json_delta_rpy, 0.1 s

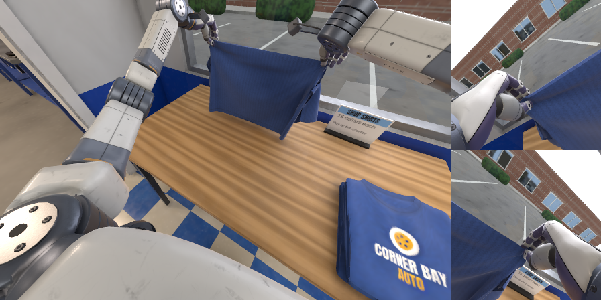R 743 -40 347, 46 -7 -89, 88 -13 47, 0, tips 12 51 120, 21 56 124, 2 58 125, -13 52 122, -27 54 109. L 809 398 348, 46 -7 -88, -87 13 -47, 0, tips 16 -45 122, 22 -60 126, 3 -57 125, -13 -53 122, -28 -54 109. Base. Head 24 49. Camera 122 32 531, 60 27 -75, 41 -91 0

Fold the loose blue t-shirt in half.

{"right": {"position": {"x": -7.2, "y": 1.4, "z": -6.4}, "rotation": {"roll": 0.1, "pitch": 0.2, "yaw": 0.0}}, "left": {"position": {"x": -7.2, "y": 0.8, "z": -6.9}, "rotation": {"roll": -0.1, "pitch": 0.2, "yaw": -0.2}}}
